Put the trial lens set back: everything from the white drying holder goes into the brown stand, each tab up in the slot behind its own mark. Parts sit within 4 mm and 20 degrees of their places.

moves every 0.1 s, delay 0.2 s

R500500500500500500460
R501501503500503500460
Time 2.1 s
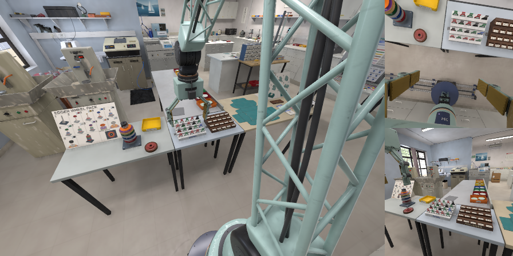C541 R497614391500600500594500533176e529453307

R503502507500506500460
R506505514500511500460
R509509522500516500460
R512511530500518500460
R514513535500518500460
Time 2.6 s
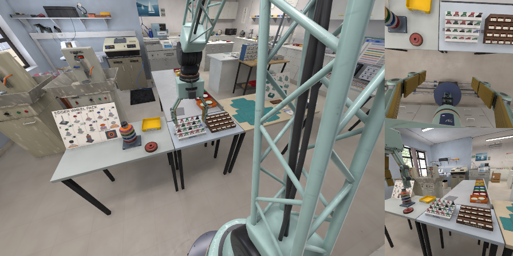C541 R499616396500600500598500521139e528454310

R515514537501518500460
R515516537501519499460
R515517536502519499460
R515517536502518499460
R515517536502518499460
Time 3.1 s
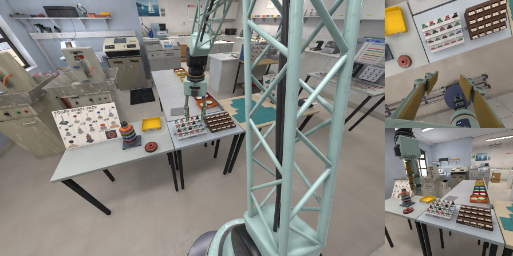C541 R506623415500600498599500485067e529461328

R515519535502518499473
R515521534502518499500
R514522534502518500500
R513523534502519500500
R513524532502519499500
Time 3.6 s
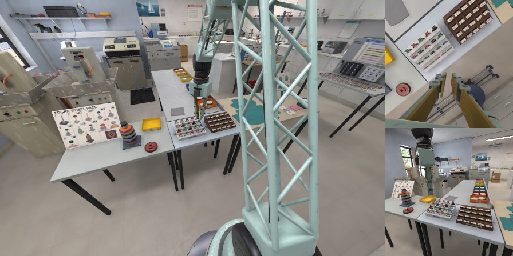C541 R514634434500600498588499452018e530471346

R513527530502518499500
R512530528503518499500
R510532526503518499500
R509534523502518499500
R508535518502519500500
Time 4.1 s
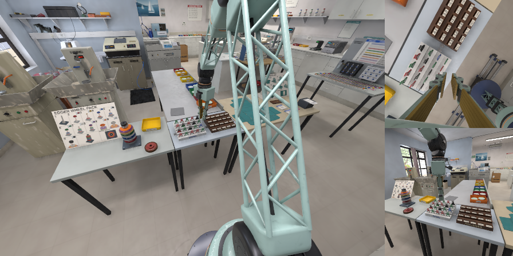C541 R521649451500600498565499424018e533484364

R505535513502519500500
R502530506502516499500
R500524503502512499500
R500516501502507500500
R500511500
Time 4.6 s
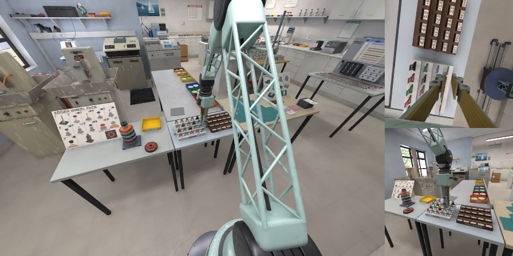C541 R524667458500600498537498407018e534497377

R500507499
hold
hold
hold
R499501501
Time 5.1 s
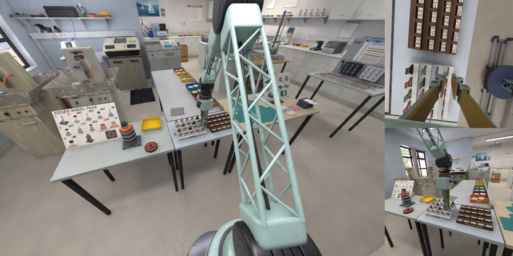C541 R524671458500600500533500406018e533499379

R500507502
R500514503
R500521503
R500524501
R500521500
R500513500
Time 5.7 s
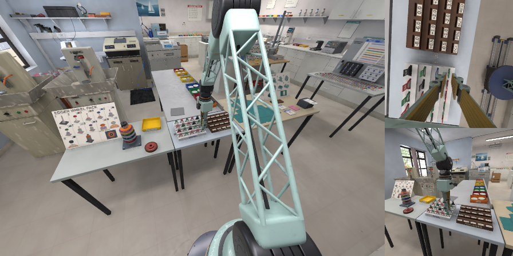C541 R524676459500600499533499406018e533503383

R500506500
hold
hold
hold
R500500500500500500482
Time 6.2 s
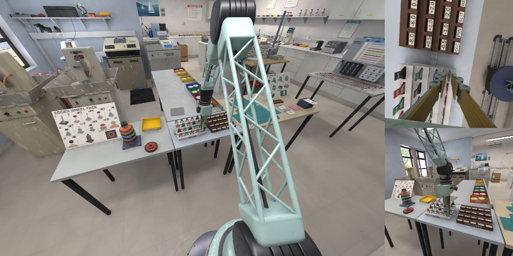C541 R524683459500600499533500406018e533507386

hold
hold
hold
hold
hold
R500499500
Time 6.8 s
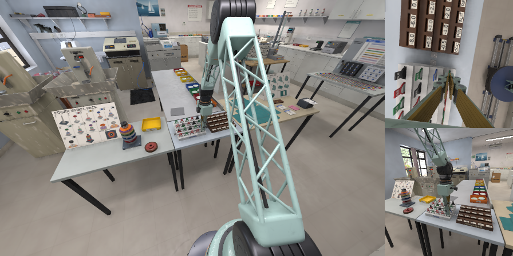C541 R524683459500600500533500406002e533507386

R500494500
R500487500
R501477500
R503471503
R510467510
R518470517
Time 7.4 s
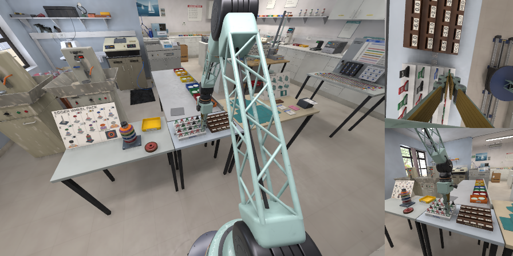C541 R524677459500600500533500406002e533503383

R528478526
R534487532
R537496535
R537500535
R538502535502500499500
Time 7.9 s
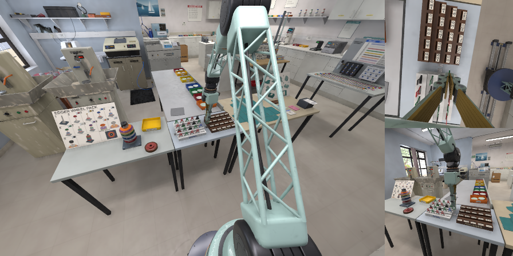C541 R535663470499600499533499406002e541501382

R538503536
R537504535
R534506532
R528509526
R521512519
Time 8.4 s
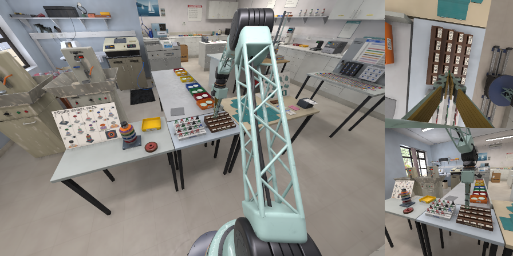C541 R555663489499600498533499406002e552514392

R512512511
R504510504
R500506500
hold
hold
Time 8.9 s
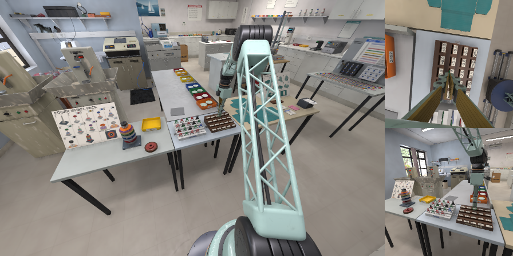C541 R565668498499600499533500406002e558523397

hold
R500508501
R500514501
R500516501
R500513500
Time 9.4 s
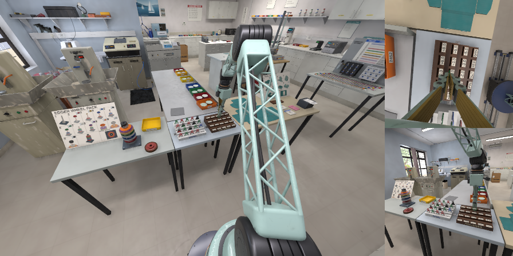C541 R565670498500600500533500406002e557524398

R500511500
R500509500
hold
R500501500
hold
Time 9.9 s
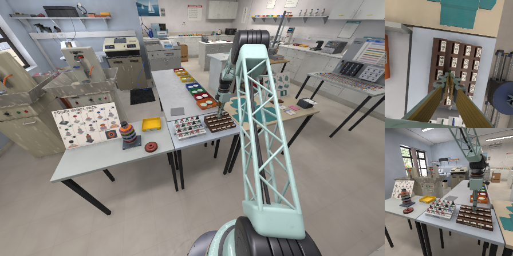C541 R565677498500600500533500406002e558528400

hold
R500500500500500500512
hold
hold
R500498500
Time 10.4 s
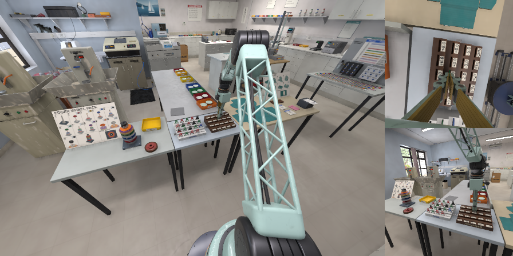C541 R565677498500600500533500406006e558527400

R500492500
R498485499
R491480494
R481480488
R469485481
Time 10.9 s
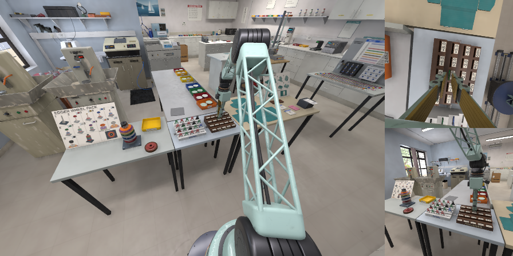C541 R564674498500600500533500406018e557525398

R461492476
R457499473
R456503472
R456506472
R456507473
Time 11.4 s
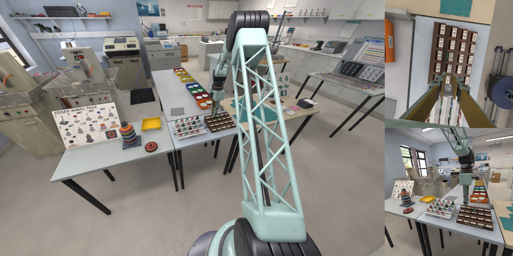C541 R547667487500600501533501406018e547513391

R459509474
R463513477
R474516484
R485519491
R494518497
